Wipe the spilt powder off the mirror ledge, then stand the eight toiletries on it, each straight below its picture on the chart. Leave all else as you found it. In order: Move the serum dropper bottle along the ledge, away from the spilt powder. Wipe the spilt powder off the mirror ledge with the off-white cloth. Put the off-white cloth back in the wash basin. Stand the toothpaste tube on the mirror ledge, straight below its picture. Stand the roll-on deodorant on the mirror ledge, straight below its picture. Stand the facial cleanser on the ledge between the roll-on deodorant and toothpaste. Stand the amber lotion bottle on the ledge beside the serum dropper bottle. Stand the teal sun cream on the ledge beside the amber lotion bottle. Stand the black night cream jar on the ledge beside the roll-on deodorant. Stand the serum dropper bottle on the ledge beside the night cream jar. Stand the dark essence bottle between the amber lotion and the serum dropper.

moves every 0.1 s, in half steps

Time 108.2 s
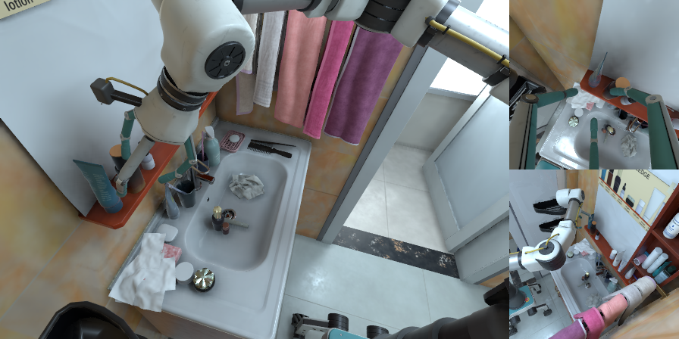C548 R455592325450587504531513594074t500456699i538522700m463521699e558529380

R565618486468538496500
R557620483466540495500
R550624482466540495500
R546626482468540494500
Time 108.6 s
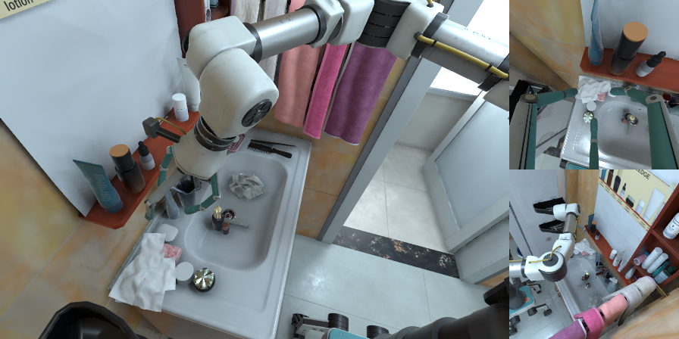C548 R463609323452588500547526584074t500456699i538522700m463521699e562539385

R541630481468540494500
R540632480469540495500e512574514
R540634480469540495500e515576513
R541636481470538493500e514578508
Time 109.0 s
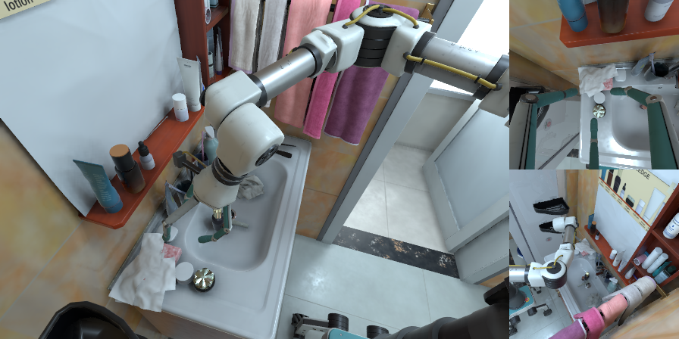C548 R470632320454589494567539564074t500456699i538522700m463521699e563551388

R544638480470538493500e517582507
R546638484473536493500e520582507
R549638484473534493500e524580508
R548630486478528493500
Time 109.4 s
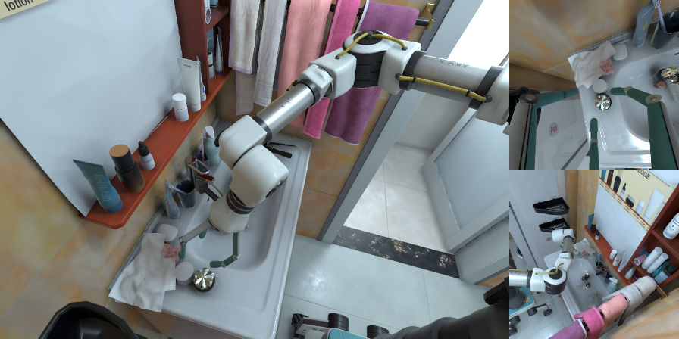C548 R477654317456589489579544543074t500456699i538522700m463521699e566563388

R544618488482524494500
R535596489488518496500
R527574490491512498500
R517544490
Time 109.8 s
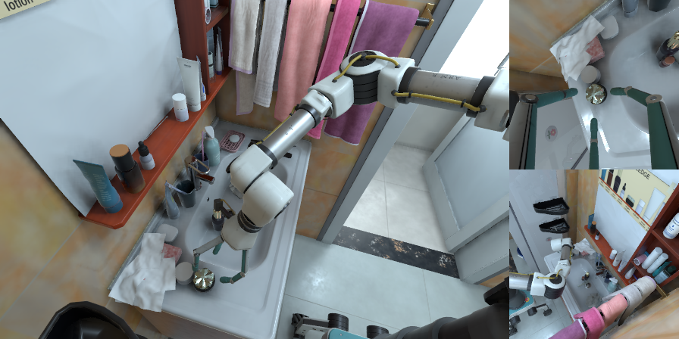C548 R483671315457589487584545530074t500456699i538522700m463521699e568573388

hold
R505506496498502499500
hold
hold
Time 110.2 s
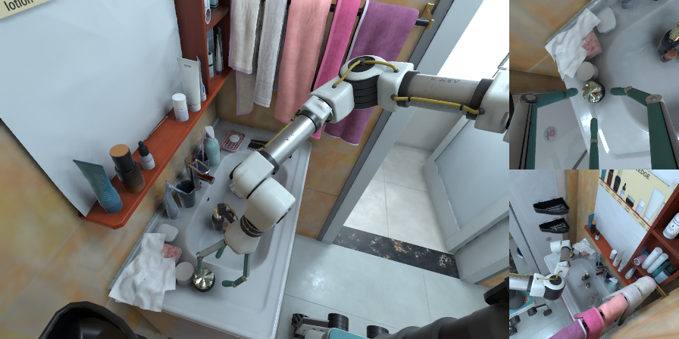C548 R484674315457589486585545528074t500456699i538522700m463521699e569575388

R501498498
R500502497
R489518495
R478538493
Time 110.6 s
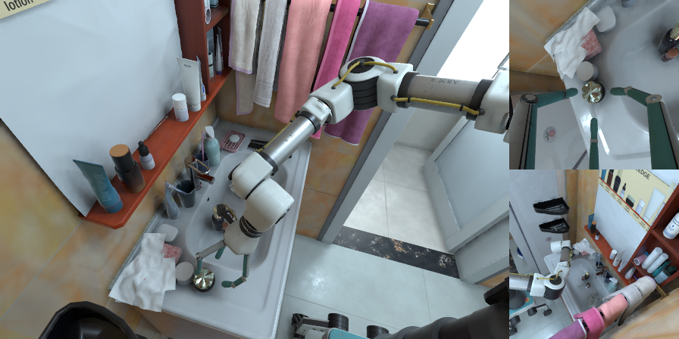C548 R483675315457589486585545527074t500456699i538522700m463521699e568575387

R470554490502500501500
R468558489
R472554487
R477544491
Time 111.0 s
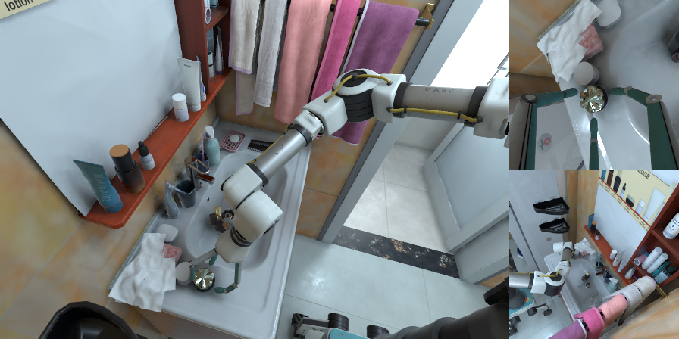C548 R478684313457589486585545528074t500456699i538522700m463521699e566580382

R486530492
hold
hold
Rt500502500i497499500m502499500
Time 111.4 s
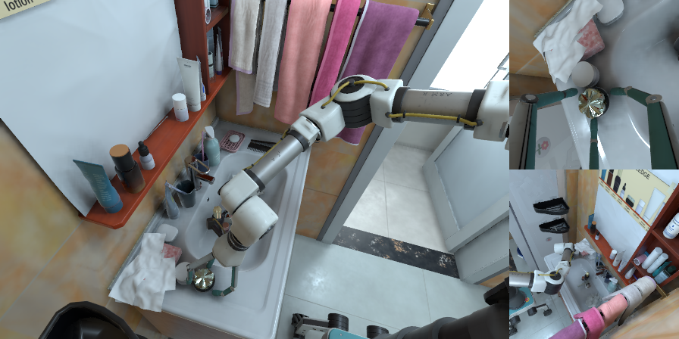C548 R477687313457589486585545528074t500456699i538522700m463521699e564583379

R501498498t500505500i495498500m504498500
Rm504498500
Rt500505500i496497500m504498500
Rt500504500i496497500m504498500
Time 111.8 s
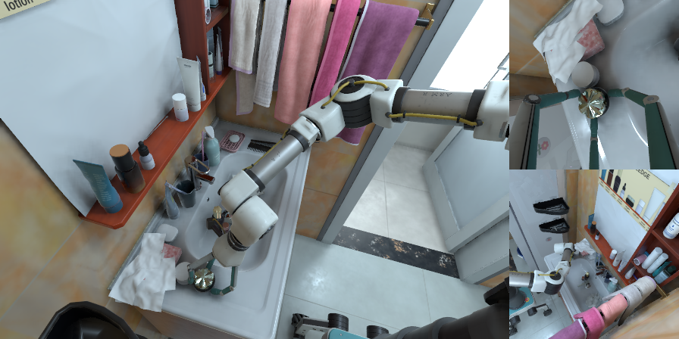C548 R477687313457589486585545528062t500462699i532519700m467519699e564583379

Rt500505500i496497500m504498500
Rt500499500i495497500m501500500
Rt500503500i494497499m505497499
Rt500510498i488493497m513492497
Rt500517496i481489494m521488494
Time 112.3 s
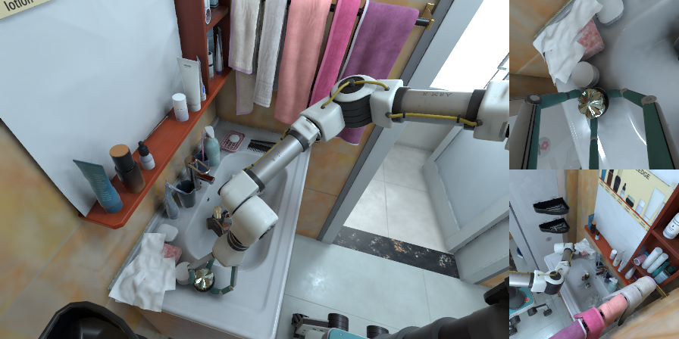C548 R477687313457589486585545528058t500464699i530517700m469517699e564583379

Rt500517496i479488494m522488494
Rt500515497
Ri479488494
hold
Ri479489494
Rm522489494
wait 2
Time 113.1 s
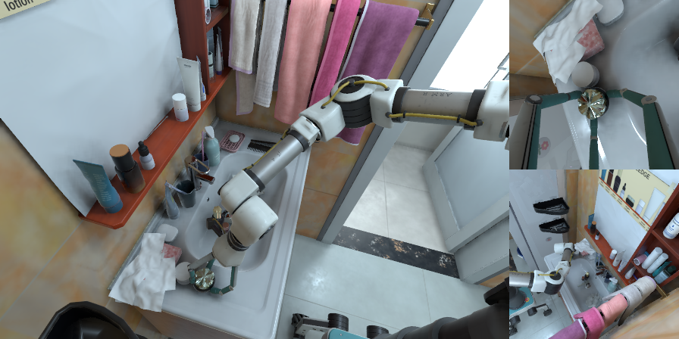C548 R477687313457589486585545528055t500467698i530517699m470517699e564583380

Ri478489494
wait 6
Rm523490495
hold
hold
Rm522489494
hold
hold
Rt500513497
Rm523490494
Ri477490494
Rt500513498
hold
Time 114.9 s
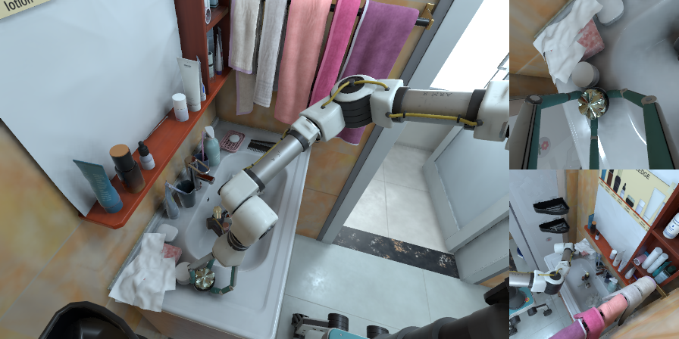C548 R477687313457589486585545528055t500467698i529517699m470518699e564583380

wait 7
Rm523490494
hold
hold
hold
hold
hold
Ri477490494
hold
Rm523491494
hold
Ri477491494
hold
hold
hold
hold
R501494498
R505470504500502500500e502480514
R509440512498506499500e505462526
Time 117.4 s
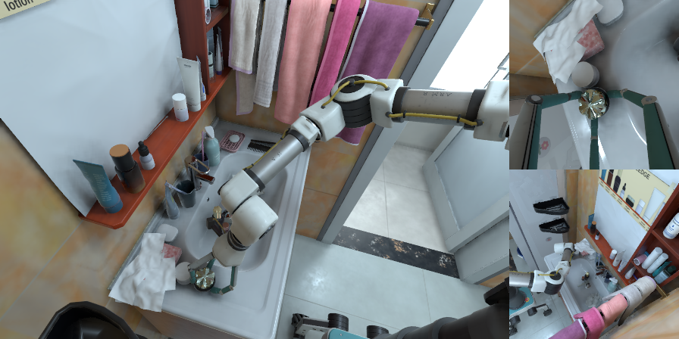C548 R477687313457589486585545528055t500468698i529518699m470519699e565582380

R514404525500516497500t500511498
R520382537499524494500
R519368549499534492500
R516362559500540490500
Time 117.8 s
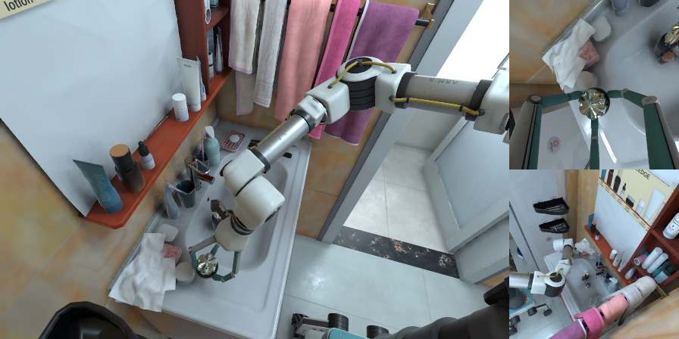C548 R479671319457590490588544518055t500468698i529518699m470519699e567573386

R509360566500544490500
R502360571500546490500e517426535
R496362574500548493500
R489364576500550493500
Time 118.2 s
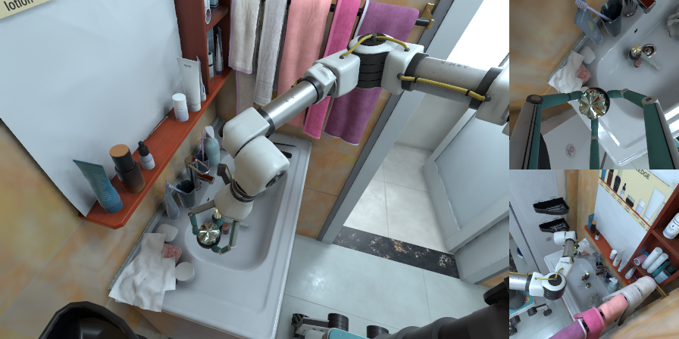C548 R480650330461592500592539496055t500468698i529518700m470519699e569562392

R482368579502552494500
R477370582504552495500i476491493
R471374583504554498500
R466378587503554500500i476490493m523491494
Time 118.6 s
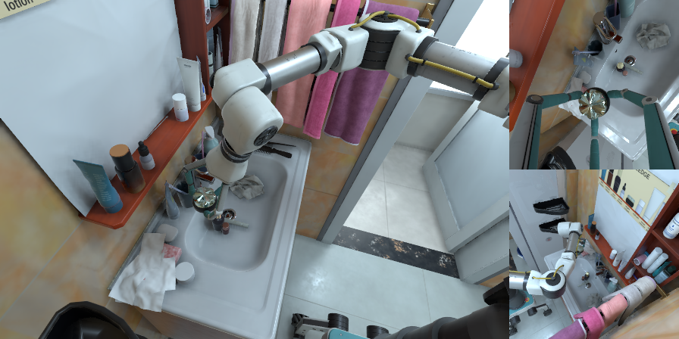C548 R477630344465593511588537471055t500468698i529519699m470519699e570553393

R459382589503554502500
R455388596503552502500
R447398600505552504500
R440412605505550504500e479454477
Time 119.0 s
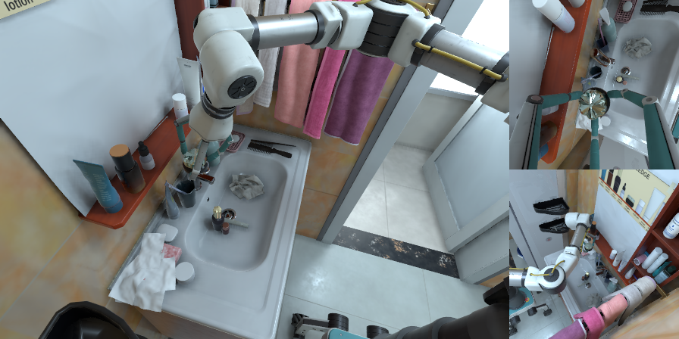C548 R470613360469592522576538447055t500468698i529519699m470519699e568545392

R436432604506544505500i476490493e471468471
R432452599505536506500e468476469
R440472582505526506500
R452484562504518505500
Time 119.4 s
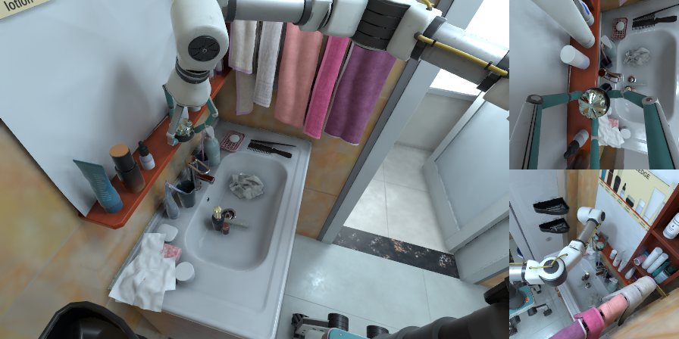C548 R460605377472591530562541433055t500468698i529519699m470519699e563540387

R470492538
hold
hold
hold
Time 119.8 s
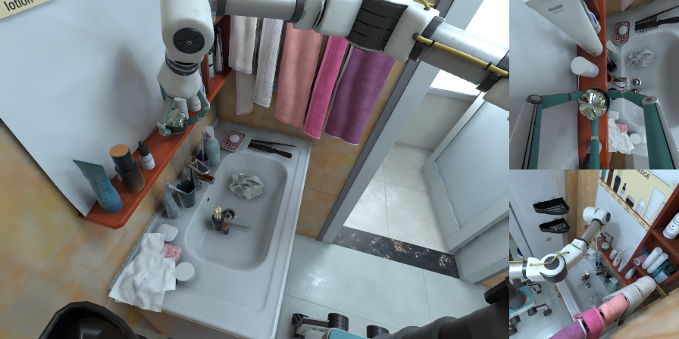C548 R456604382473591532559542431055t500468698i529519699m470519699e562540385

hold
Rt500510498
hold
hold
Rm524491494
hold
hold
Ri476491493
hold
Ri475490493
hold
hold
Ri475491493
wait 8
Rt500509499
hold
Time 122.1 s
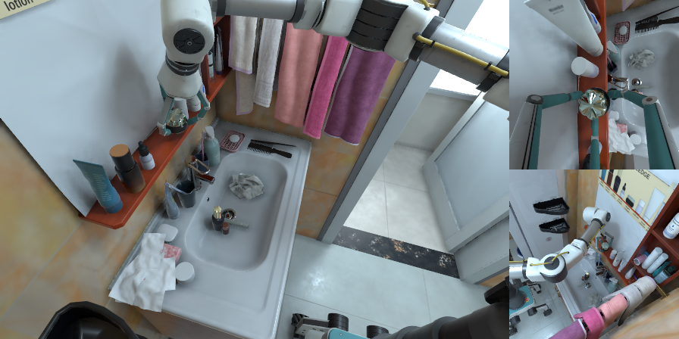C548 R456604382472591532559542431055t500468698i529519699m470519699e562540386

hold
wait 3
R501496498
R493496502496500495500
R484498508490500490500
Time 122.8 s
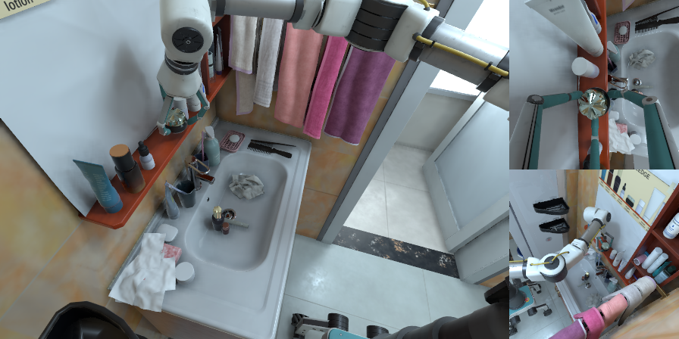C548 R456604383473591531559541431055t500468699i529519699m470519699e561540385

R479500512486500485500
R479504512483500485500
R484510508488500489500
R491516506492500494500
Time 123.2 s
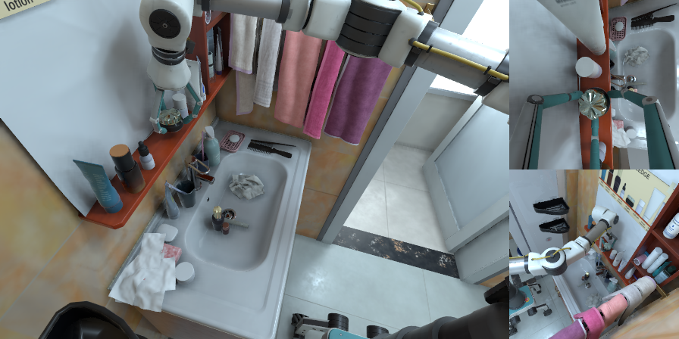C548 R453606384481595524562531428055t500468699i529519699m470519699e556541379

R496522502
R500524500498500499500
R500524497
R501520496
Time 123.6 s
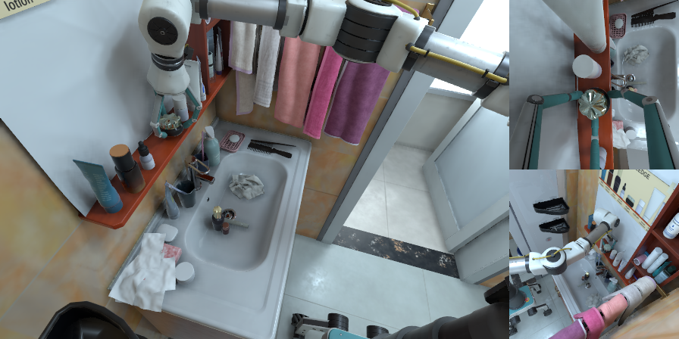C548 R452610385481596523562529427055t500468699i529519699m470519699e555543378

hold
Rt500507499i481493495m518493496
Rt500502500i493498499m506498499
Rt500499500i501500500m500501500
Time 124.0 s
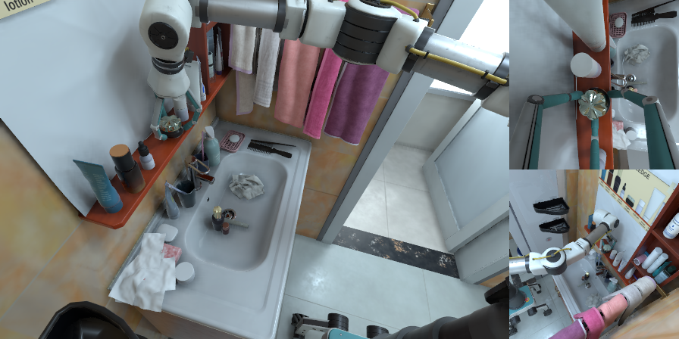C548 R452611385481596523562529427056t500468699i530519700m469520699e555544378

Rt500498500i501501500m499501500
Rt500497500i501501500m499501500
Rt500497500i501501500m498501500
Rt500493500i504502500m495502500
Rt500492500i505502500m495502500
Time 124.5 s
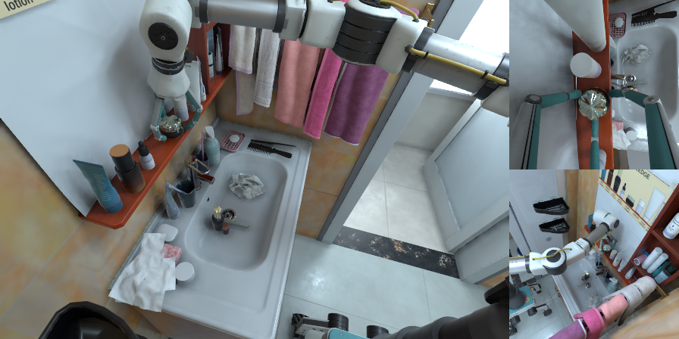C548 R452611385481596523562529427062t500465699i532520700m467521699e555544378

Rm497501500
Ri502500500m499500500
Rt500499501
R502496497
R502494497
hold
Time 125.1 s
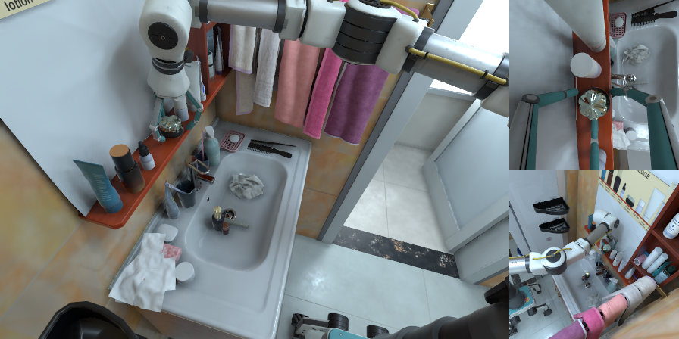C548 R452611385481596523562529427073t500457700i537521700m463522699e555544378

R502492497
hold
R504494495
R504494495
hold
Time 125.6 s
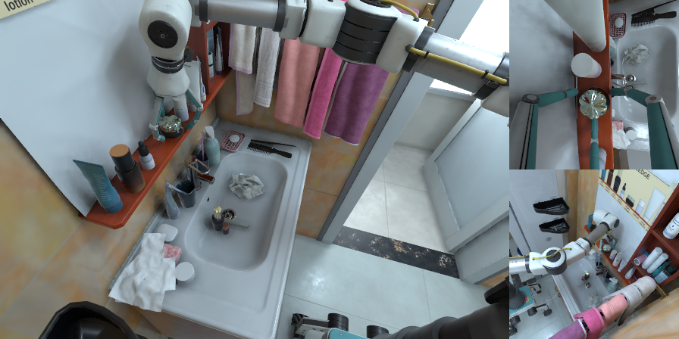C548 R452611384481596523562529427073t500457700i537521700m463522699e555543378

hold
hold
R509472492
R512448487
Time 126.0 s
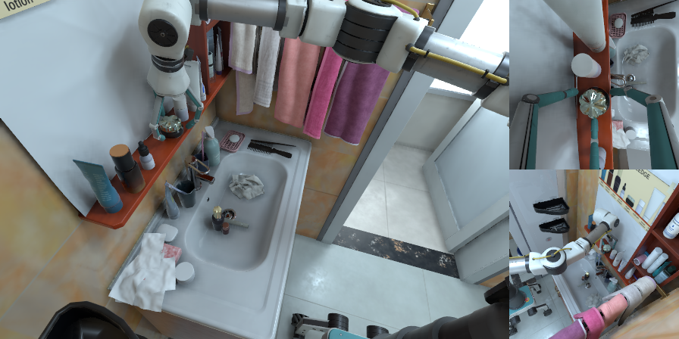C548 R452610384482596523562529427073t500457700i537521700m463522699e555543378

R516430482
R515428479t500503500i498498500m502498500
R515442473503496500500t500509500i493496500m507495500
R510456465504490501500t500512500i490494500m510494500
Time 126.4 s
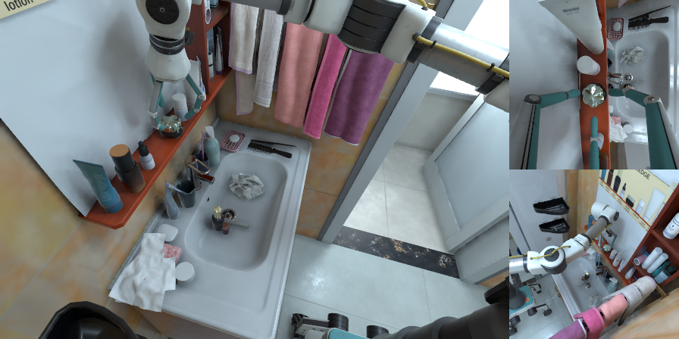C548 R454599381481595523563530428061t500464700i532519700m468519699e556538379

R508470452507478500500t500513500i489494500m510494500
R506476438512468501500t500506500i491495500m509494500
R502480430516462502500t500506500i495497500m504497500
R500482426518458503500t500502500i499499500m501500500
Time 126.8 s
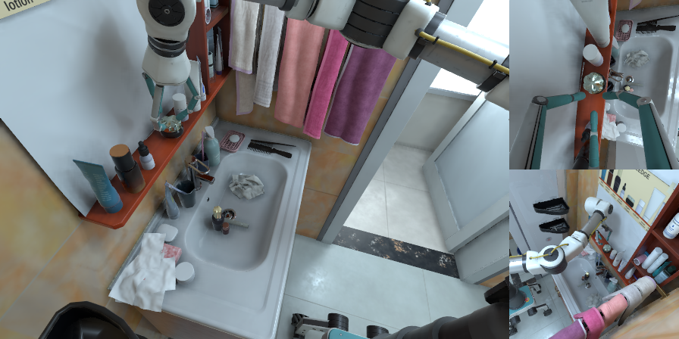C548 R454596374477594525572534439039t500473700i522513700m477513699e557536380

R497486426518456503500t500507498i494496498m506497498
R495488429520456503500t500501500i499499500m502499500
R494488431522456501500
R493486428522456501500
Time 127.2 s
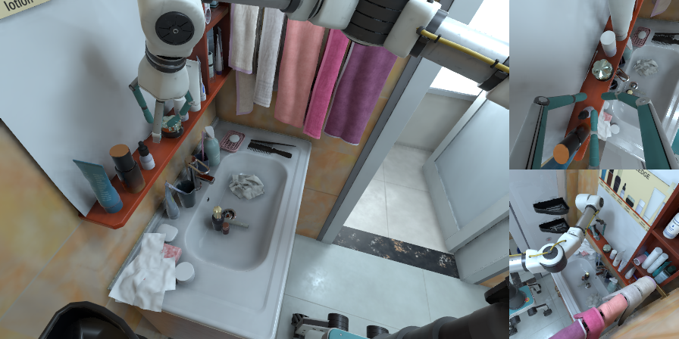C548 R453594362469590529584540464034t500476700i521511699m480512699e556535379

R493486428522460501500
R493486428520464500500
R494488434516470499500
R494488444513478499500
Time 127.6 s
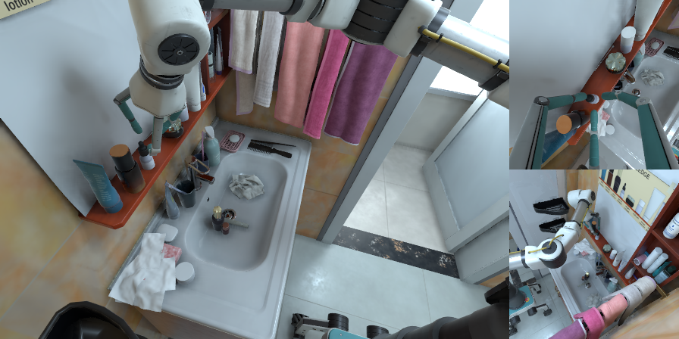C548 R451592352463587532589543485035t500476700i521512700m479512699e554533375

R497492460507486500500
hold
hold
hold
hold
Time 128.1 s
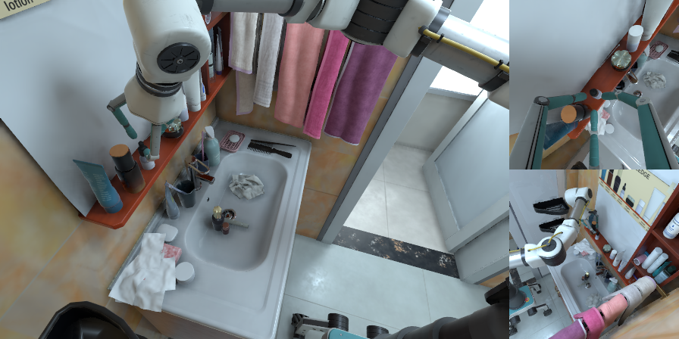C548 R450591349462587532590543490035t500476700i521512700m479512699e553532374

R495518504
R486538509
R478554516
R474558518
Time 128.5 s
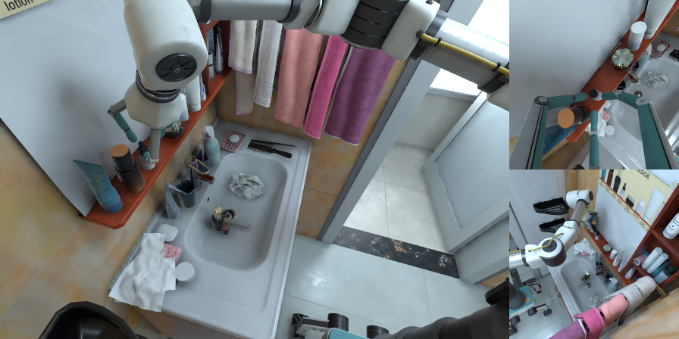C548 R448596350462587532590543490035t500476700i521512700m479512699e552535373

R477552518
R482544514
R488528509
R495514504
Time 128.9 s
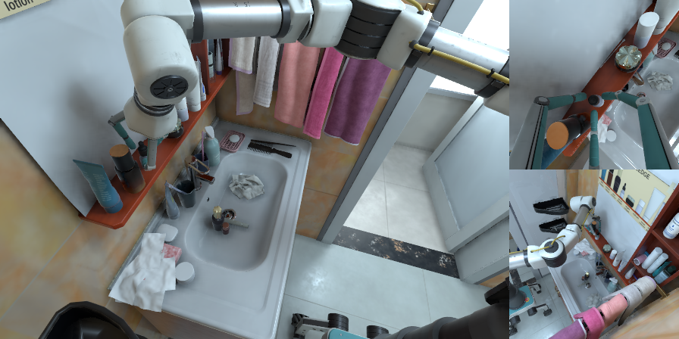C548 R445603353462587532590543490035t500476700i521512700m479512699e551539372

hold
Rt500504500i497499500m502499500
Rt500506500i495498500m504498500
Rt500506500m504498500
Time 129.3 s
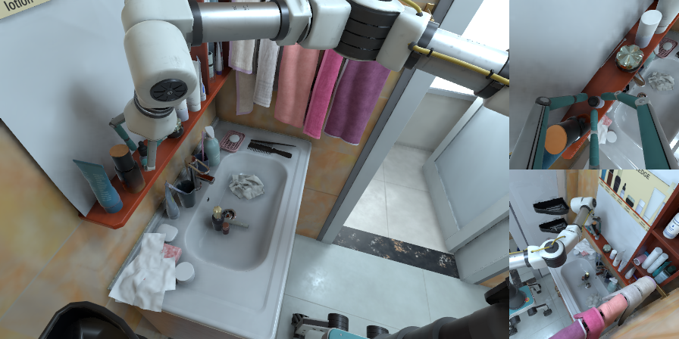C548 R444604353462587532590543490029t500480700i518511700m481511699e551539372

Rt500506500i496497500m504498500
Rt500506500i496497500m504498500
Rt500506500i496497500m504498500
Rt500500499i499500500m504498500
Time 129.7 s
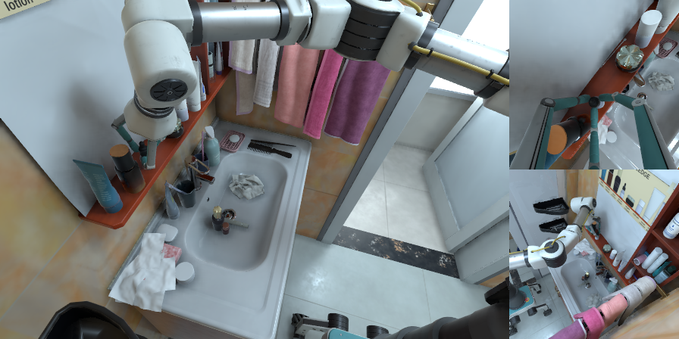C548 R444604353462587532590543490019t500486700i515509700m486509700e551539372

Rt500505498i495497498m504497499
Rt500511496i488493495m510494496
Rt500512496i486492494m511493495
Ri487492495m512493495
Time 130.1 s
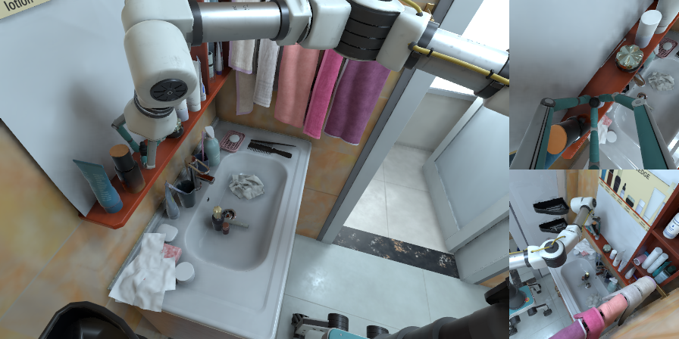C548 R445604353462587532590543490017t500487699i514509699m486508699e551539372

hold
Rt500509497i487491495
hold
hold
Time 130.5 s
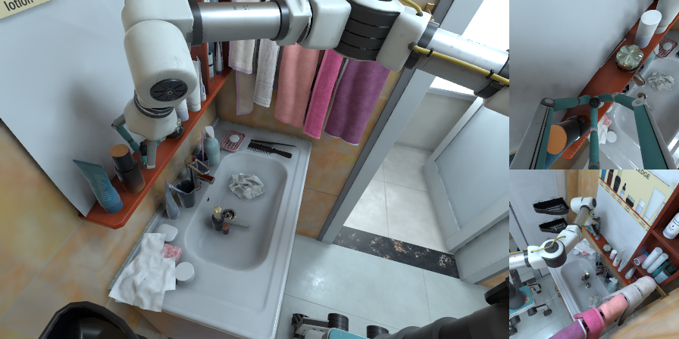C548 R445604353462587532590543490017t500487699i514508699m487508699e551539372

R507482498
R514468501500498500500
R532456506500494497500
R552456513496490495500m512495495
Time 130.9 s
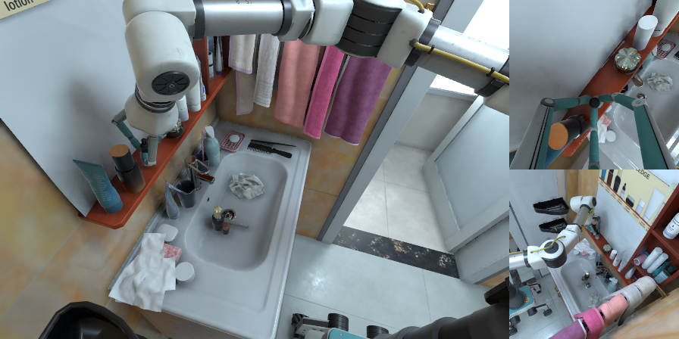C548 R445602354462587532590543490017t500487699i514509699m487508699e552537374

R563462526494484491500
R559472541493480490500t500510497i486490495m513494495
R535484553493478490500t500511497i485489494m515493495
R509492559493480490500t500512496i483488493m516492494
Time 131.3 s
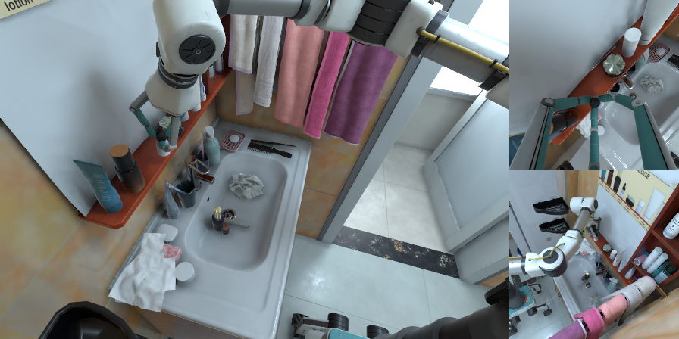C548 R455597359463589525592539498016t500488699i514508699m487508699e560536383

R487498552496484492500t500513496i481488493m517491494
R478502541496490495500
R482500521
Ri482488492
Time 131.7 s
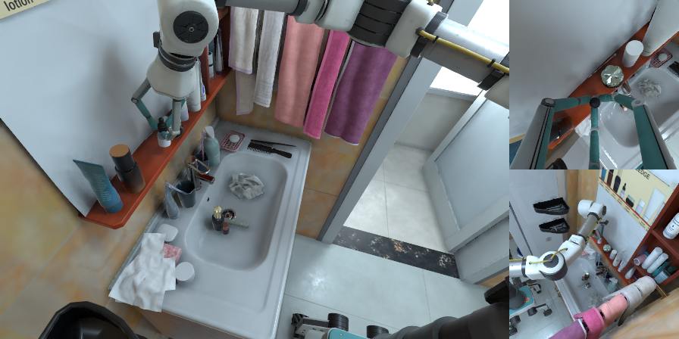C548 R453597366465591520594535503016t500488699i514508700m488508699e561537384

R497496500
hold
R501498498
hold
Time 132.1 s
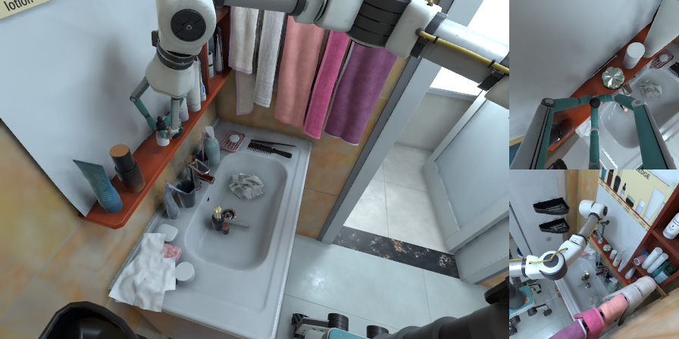C548 R452597367465591520593535504016t500488699i514508700m488508699e561538384

hold
hold
R485500504500500493500
R466504510498500486500t500512496m517492493
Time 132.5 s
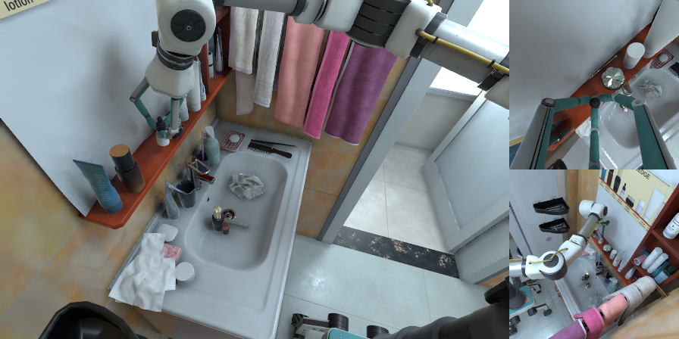C548 R451598367465592520594535504016t500488699i514508700m488508699e560538384

R461512509496500485500
R469522505
R486526502499500494500
R497526500
